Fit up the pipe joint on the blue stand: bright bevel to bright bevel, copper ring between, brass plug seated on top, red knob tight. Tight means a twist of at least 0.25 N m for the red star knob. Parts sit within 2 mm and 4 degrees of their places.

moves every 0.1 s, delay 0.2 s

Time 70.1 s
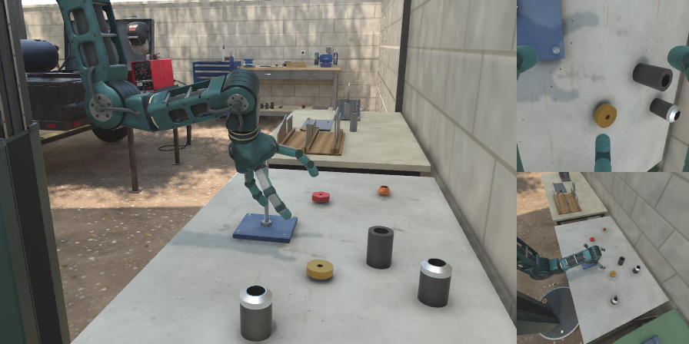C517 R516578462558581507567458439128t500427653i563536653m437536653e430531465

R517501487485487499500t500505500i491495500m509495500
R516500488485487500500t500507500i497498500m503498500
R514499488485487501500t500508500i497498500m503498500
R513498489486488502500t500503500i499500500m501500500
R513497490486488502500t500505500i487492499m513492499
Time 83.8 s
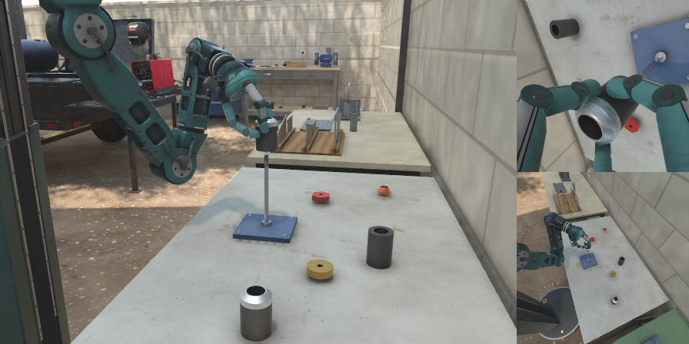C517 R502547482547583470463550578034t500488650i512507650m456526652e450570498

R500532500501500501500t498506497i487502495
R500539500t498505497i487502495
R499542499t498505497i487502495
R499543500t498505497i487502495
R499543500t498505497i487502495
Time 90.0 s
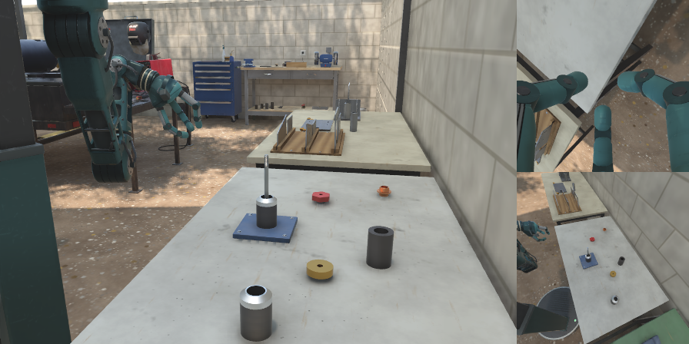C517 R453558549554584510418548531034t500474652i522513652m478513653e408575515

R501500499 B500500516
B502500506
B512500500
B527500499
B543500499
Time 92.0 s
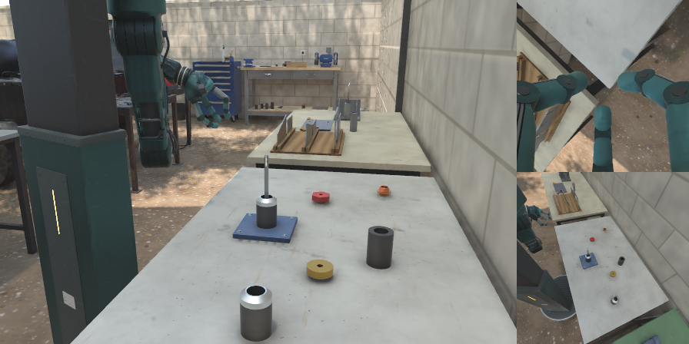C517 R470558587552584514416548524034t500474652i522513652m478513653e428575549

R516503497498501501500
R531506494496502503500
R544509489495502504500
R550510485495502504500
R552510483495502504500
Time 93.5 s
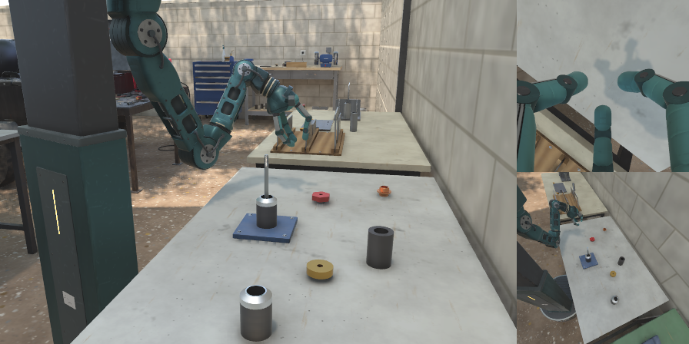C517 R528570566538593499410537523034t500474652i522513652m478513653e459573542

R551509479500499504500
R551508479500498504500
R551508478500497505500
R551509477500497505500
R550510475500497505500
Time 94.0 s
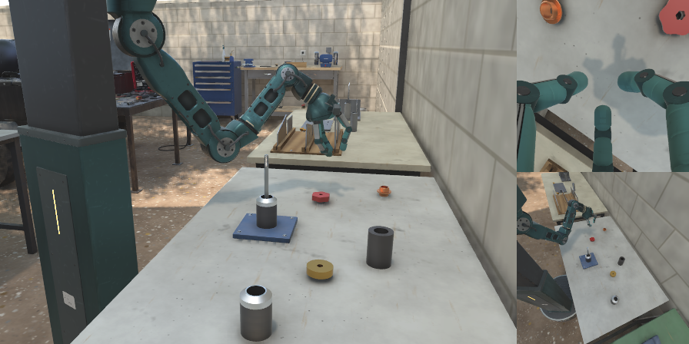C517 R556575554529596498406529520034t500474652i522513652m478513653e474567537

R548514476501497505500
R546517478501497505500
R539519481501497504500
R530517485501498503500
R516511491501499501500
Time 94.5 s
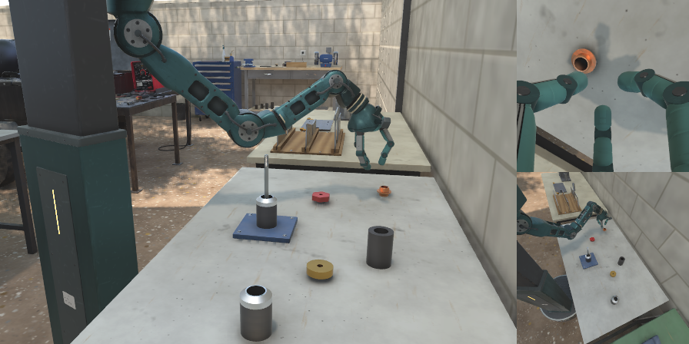C517 R581583541519598501403518516034t500474652i522513652m478513653e491555531

R506504497
hold
hold
hold
hold
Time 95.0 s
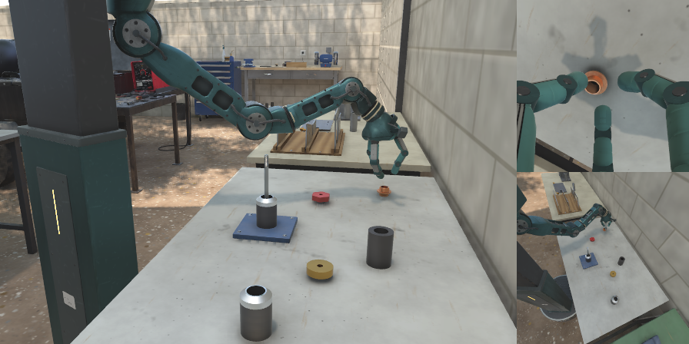C517 R587586538517599502402516515034t500474652i522513652m478513653e497550528

R500500501
R501501502
hold
hold
hold
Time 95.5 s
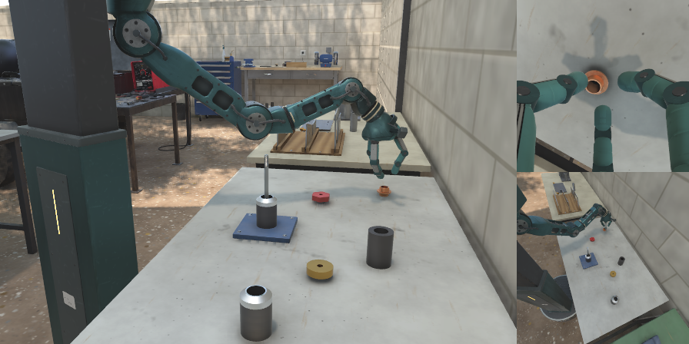C517 R587587538517599502402517514034t500474652i522513652m478513653e497550528

R502504508501498499500
R503509515501497498500
R503512519500496499500
R502511516500497501500
R501507510500498502500
hold
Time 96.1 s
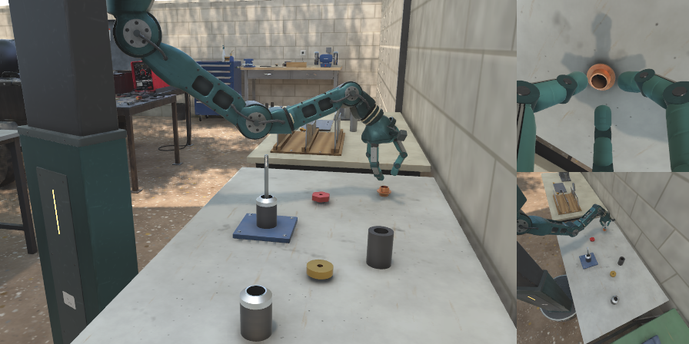C517 R588590543518598503402518511034t500474652i522513652m478513653e497549530

hold
hold
R500500500
R501501500
R503506501499500503500
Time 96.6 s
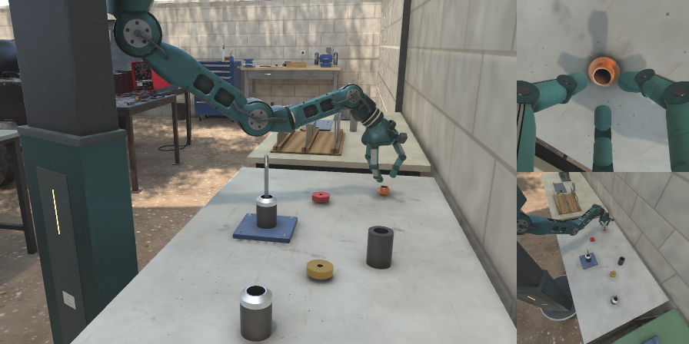C517 R588592546517599503402516509034t500474652i522513652m478513653e498548531

R504511501498500507500
R505514501498500508500
R504515501499500507500
R502516500
R500514500500500501500
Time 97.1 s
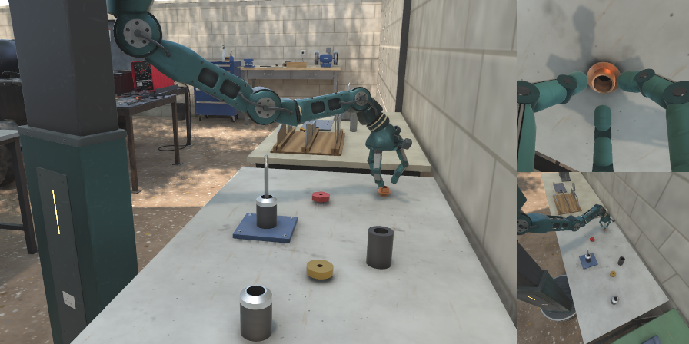C517 R590597546508600501401508509034t500474652i522513652m478513653e502541532

R499509500
hold
hold
Rt500503500i498499500m503498500
Rt500508500i493496500m507496500
R500500500t500502499i498499499m502499499
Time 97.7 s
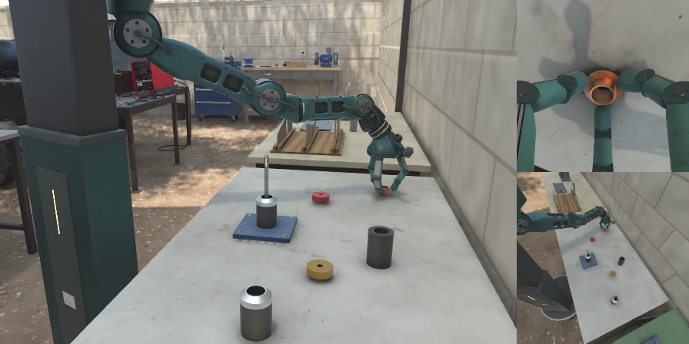C517 R590601546506600501401505509034t500474652i522513652m478513653e505536533

Rt500503498i494496497m506497497
Rt500503497i494496496m506497496
Rt500507498i492495497m508495497
Rt500507498i491495496m509495496
Rt500507498i490494496m511494496
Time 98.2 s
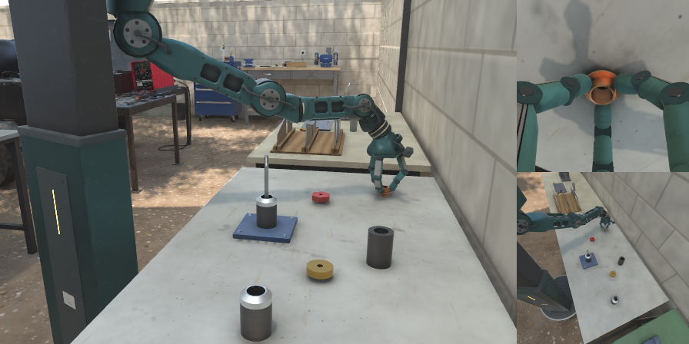C517 R590601546506600501401505509026t500479651i519511651m481511652e505536533

Rt500508497i488493495m512493495
Rt500509496i487493494m513493494
hold
hold
R500498500e501495500
R500492500e501489500
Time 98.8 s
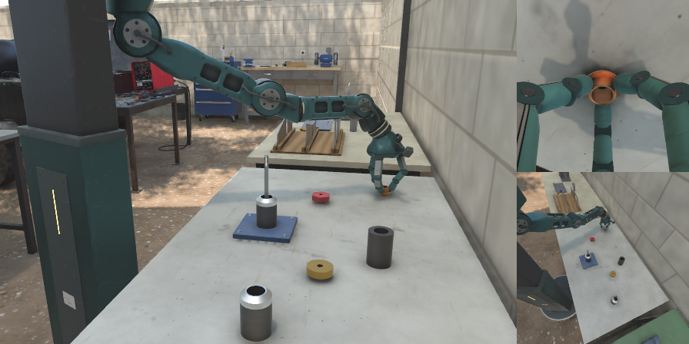C517 R590601546506600501401505509025t500480651i518511652m482511652e505536533

R501483500e501482500
R500476500e500479500
R500470500e500478500
R499471500e499479500
R499475500e500477500
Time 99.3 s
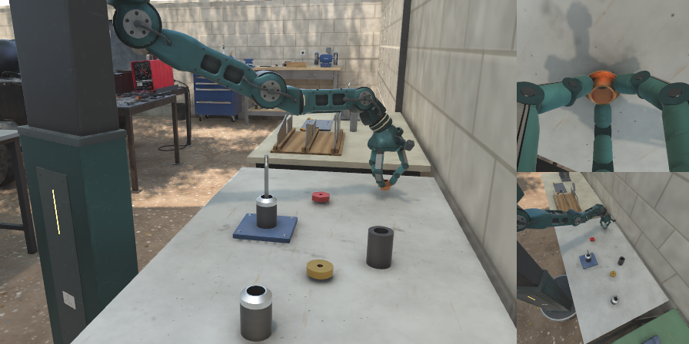C517 R590595546506600501401505509025t500480651i518511652m482511652e505529533

R500476500e500476500
R500476500e501476500
R500475500e501476500
R500476500e501476500
R500477500e500477500
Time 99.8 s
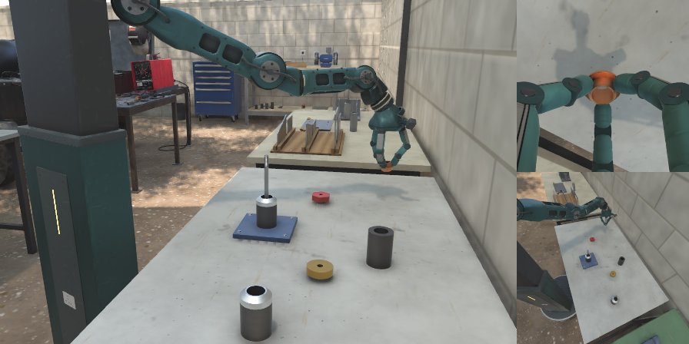C517 R590581546506600501401505509025t500480651i518511652m482511652e505518533

R500477500e500477500
R500479500e500476500
R499484500e501475501
R499490500e502484501
hold
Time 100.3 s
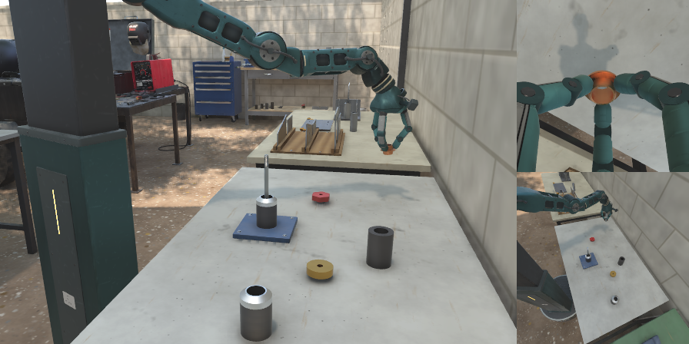C517 R590569546506600501401506509025t500480651i518511652m482511652e505505533

hold
hold
hold
hold
R494499488500505498500
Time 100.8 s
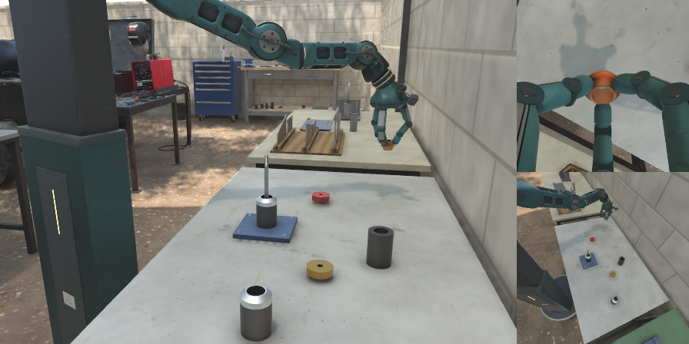C517 R590567546505600501401505509025t500480651i518511652m482511652e505501533

R488499475500510496500
R478499467500512496500
R472495466500513495500
R466494466500513495500
R462492466501513494500
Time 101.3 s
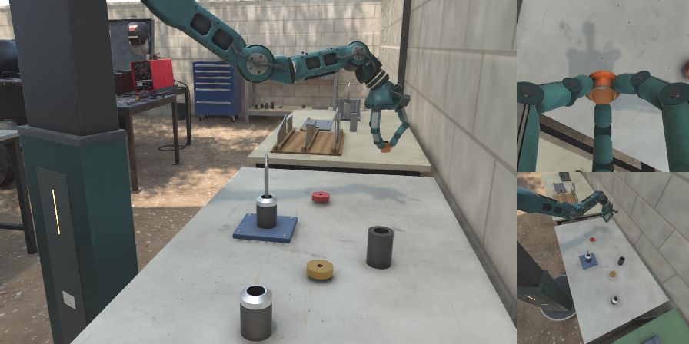C517 R584566536511599500403510522025t500480651i518511652m482511652e498514529

R458490466501513494500
R456488467501512495500
R455487469502511496500
R455487470502511497500
R454488470502511500500
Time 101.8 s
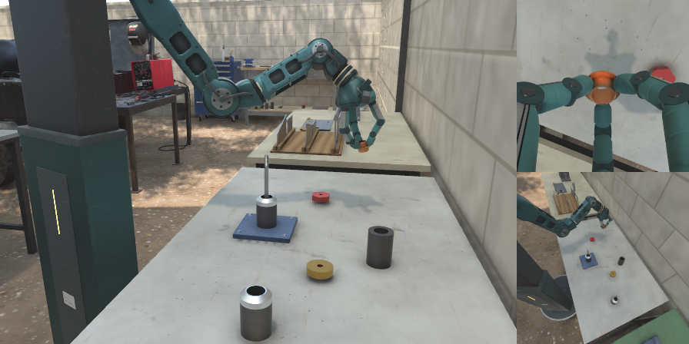C517 R564561519521598499412520543025t500480651i518511652m482511652e477534522

R455487471502511502500
R454487471502511503500
R455487472502511505500
R454488473503510507500
R454490473503510508500
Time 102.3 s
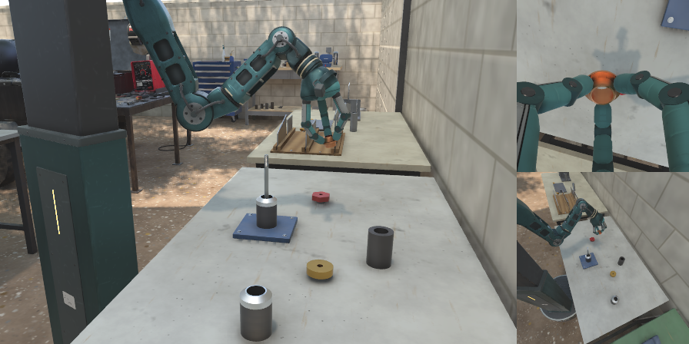C517 R540555504521598498422518560025t500480651i518511652m482511652e462542516

R453495473503510509500
R452499473503509510500
R455502476503508511500
R461502480502507510500
R472502486502505508500
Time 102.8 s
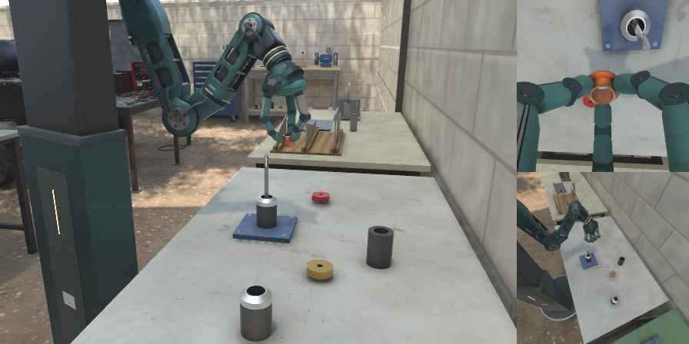C517 R515552491508600502432504574025t500480651i518511652m482511652e456544512

R486501493
hold
hold
R501514502499500501500
R501529503
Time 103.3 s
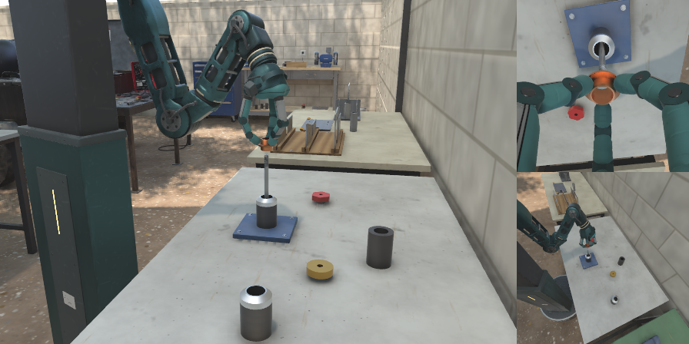C517 R505553486499600504437496577025t500480651i518511652m482511652e453545510

R500540503
R500543501
R500544500
R500540500
R500530500
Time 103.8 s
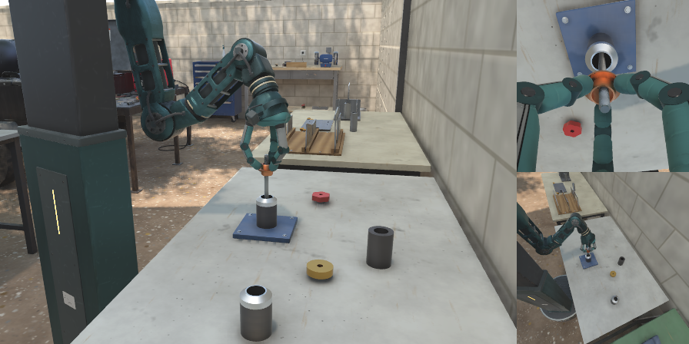C517 R505570487498600504437496577025t500480651i518511652m482511652e443547513

R499520500
R500513500
R500511500
R500507500
hold
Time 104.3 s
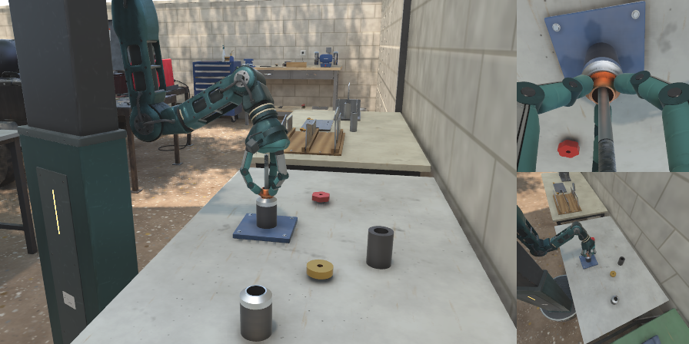C517 R505582487498600503437496577024t500480651i518511652m482511652e436548515

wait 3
Rt500508497
Rt500503499i493496496m507496496
R501500500t500493500i503502499m497502499
Rt500486501i510506500m489506500
Rt500485502i512507501m488507501
R500497500t500490501
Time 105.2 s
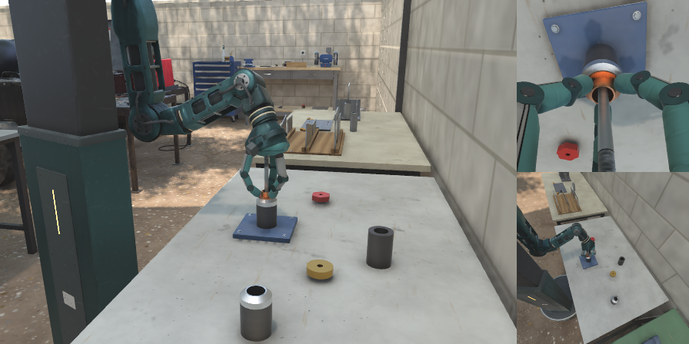C517 R505583487498600503437496577025t500479651i519511652m482511652e435548515

R499484500t500497500i504503500
R499469500i501501500m499501500
R500457500
R500452499499501500500t500497500i503502500m497502500
R500453498498503498500t500491500i508504500m492504500
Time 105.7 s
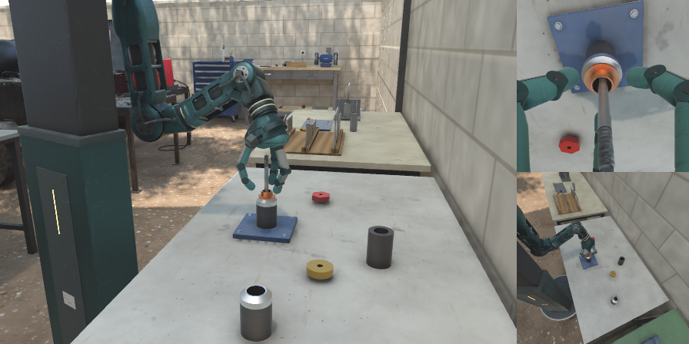C517 R505577487499600503437497577052t500466652i530517652m470517653e437548514

R500460498496505496500t500486500i512507500m488507500
R500474495493507493500t500483500i515509500m485509500
R500487492491509490500t500485500i514508500m486508500
R500496488490511489500
R502500483489512489500
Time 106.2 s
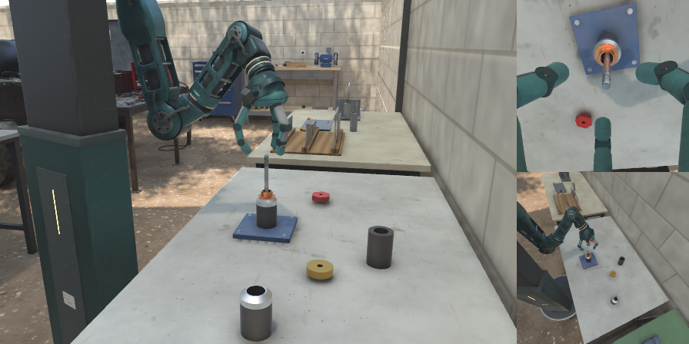C517 R505556486505600497442505581077t500453652i540523652m460523653e447546512

R503504477488512490500
R503509472488511490500
R501513468488511491500
R499516465488512491500
R497518463487512491500
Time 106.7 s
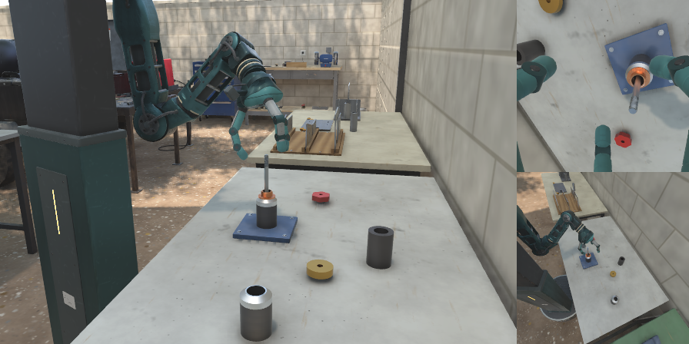C517 R507557475521595475463531588097t500443652i549529652m451529653e437548515

R496520462487511491500
R493521462487511491500
R492520461487511490500
R491518460487511490500
R491516459487511491500
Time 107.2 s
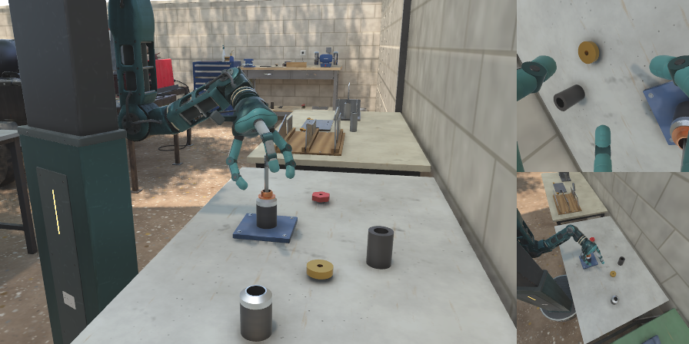C517 R505566455527583451487554583097t500443652i549529652m451529653e427548517

R490515457486511491500
R490515454486510490500
R489515452487510490500
R489513450487511490500
R488511449487512490500
